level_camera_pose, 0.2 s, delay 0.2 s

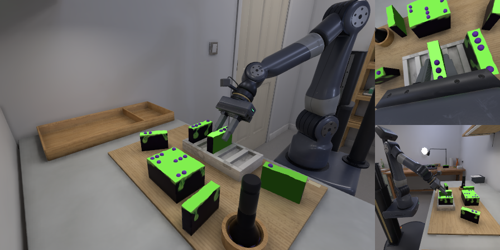R 98 264 525, -52 72 -45, -66 0 75, 31. Base. Camera 354, -1 40 92, 100 2 0
R525566381448572455434500575031 B500500500

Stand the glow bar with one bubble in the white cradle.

R528552377442573463445499584049
